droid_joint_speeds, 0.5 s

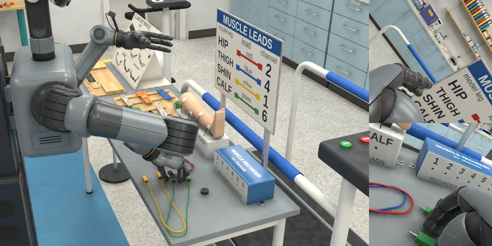R joints 73 39 -95 119 -153 81 -55, 417 8 17, 10 17 -98, 97 -22 6, 28, tips 17 25 123, 26 70 124, 6 70 124, -13 40 67. L joints -14 24 47 132 -98 63 -111, 440 330 390, 60 -80 -2, -78 -59 21, 96, tips 17 13 122, 29 -106 123, 6 -107 125, -18 -107 121. Torso joints 656. Base. Camera 110 -1360 941, 22 86 -46, 97 -24 0

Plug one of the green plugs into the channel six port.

[0.00, 0.01, 0.00, 0.00, 0.00, -0.01, -0.01, 0.83, 0.001, 0.012, 0.001, 0.000, -0.013, 0.000, 0.000, -0.017, 0.001, 0.000, 0.000, 0.000, 0.00, 0.00, 0.00, 0.00, 0.00, 0.00, 0.00, 0.00, 0.000, 0.000, 0.000, 0.000, 0.000, 0.000, 0.000, 0.000, 0.000, 0.000, 0.000, 0.000, 0.000, 0.000, 0.000, 0.000]
